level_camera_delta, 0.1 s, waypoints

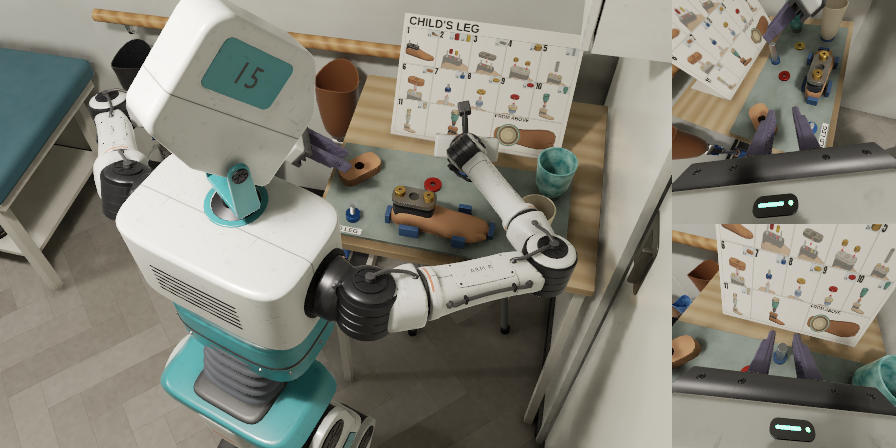R 214 1163 1099, 13 66 74, 98 0 -17, 32. L -67 1138 1039, 69 71 11, 16 0 -99, 32. Base. Camera 1285, -6 80 60, 100 7 0

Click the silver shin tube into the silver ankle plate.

R500509502504500500500 L500500500 B500500500
